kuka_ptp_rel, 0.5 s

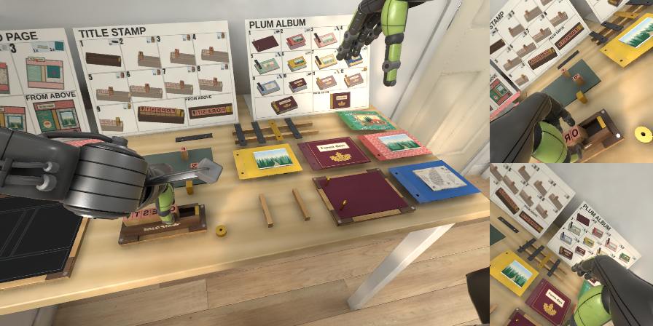R joints 99 59 -43 104 -99 115 -143, 420 -327 278, 0 0 -100, 100 0 0, 96, tips 15 -12 123, 21 106 124, 4 106 125, -13 107 122, -28 104 102. L joints 137 18 -125 130 74 -57 110, 394 39 53, 0 -1 -100, -100 8 0, 17, tips 15 -24 124, 16 -69 126, 7 -43 70, -10 -41 62, -22 -40 56. Torso joints 262. Base. Camera 101 -25 417, 70 -21 -68, -28 -96 0

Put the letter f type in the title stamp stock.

R: PTP_REL {A1 0.06, A2 -0.06, A3 -0.02, A4 -0.10, A5 -0.03, A6 0.04, A7 -0.04}
L: PTP_REL {A1 2.94, A2 0.96, A3 1.15, A4 -1.83, A5 5.47, A6 0.41, A7 -5.06}
L: GRIP(16.1)
L: SET_middle({middle_x 0.0, middle_y 0.2, middle_z 2.0})
L: SET_ring({ring_x 0.1, ring_y -0.2, ring_z 3.0})
L: SET_little({little_x 0.2, little_y 0.3, little_z 3.8})
